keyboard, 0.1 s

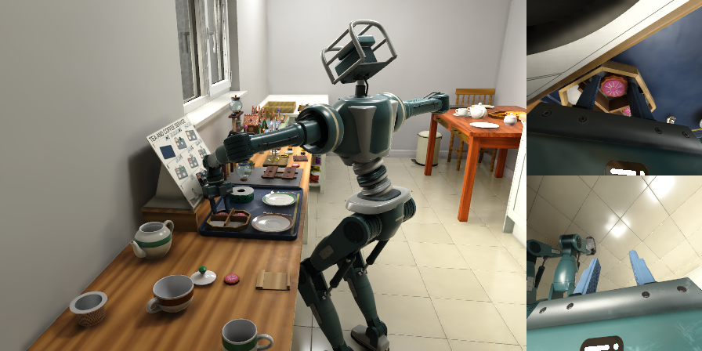R 542 539 1936, 0 100 0, 69 0 73, 49. L -176 642 1412, 14 98 -16, 80 -2 60, 46. Base. Camera 1411, -1 33 95, 100 2 0

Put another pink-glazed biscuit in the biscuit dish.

L> z3
